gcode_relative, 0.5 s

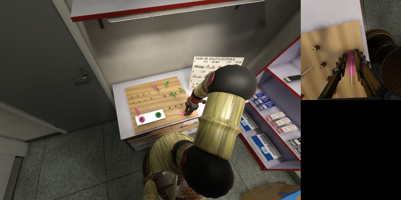R 313 -267 32, 0 0 -100, -97 26 0, 22. Camera 38 165 898, 49 -19 -85, -35 -94 0

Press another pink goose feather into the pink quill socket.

G91 G1 X-0.7 Y0.4 Z22.7 A0.0 B0.0 C0.0 S16.8
